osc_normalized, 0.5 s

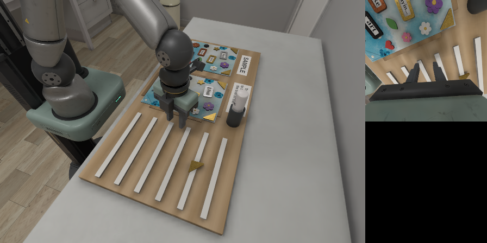R 456 -15 60, 0 0 -100, 95 -30 0, 35. Camera 592 -349 503, -21 59 -78, 94 34 1

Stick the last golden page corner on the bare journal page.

[0.441, -0.483, -0.014, 0.006, 0.007, -0.459, 0.36]
